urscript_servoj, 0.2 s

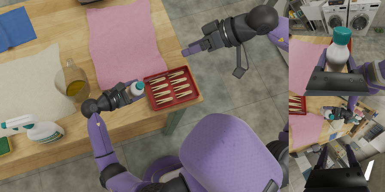R joints 109 49 -76 100 -59 66 32, 372 -42 422, 21 73 -65, -49 65 58, 46. L joints 24 23 -2 87 -87 83 -82, 397 98 182, 21 -93 -30, -96 -15 -22, 45. Torso joints 464. Camera 96 175 994, 31 -11 -94, -31 -95 0
servoj([1.9064, 0.8502, -1.3259, 1.7535, -1.0249, 1.1499, 0.5540]) # right
rq_move(82) # right
servoj([0.4259, 0.4058, -0.0367, 1.5145, -1.5237, 1.4519, -1.4300]) # left
rq_move(85) # left
set_torso([0.464])

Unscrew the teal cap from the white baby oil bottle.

servoj([1.9687, 0.8099, -1.4180, 1.8293, -1.1281, 1.0701, 0.9731]) # right
servoj([0.4926, 0.4410, -0.0641, 1.5660, -1.5732, 1.4519, -1.3958]) # left
rq_move(120) # left
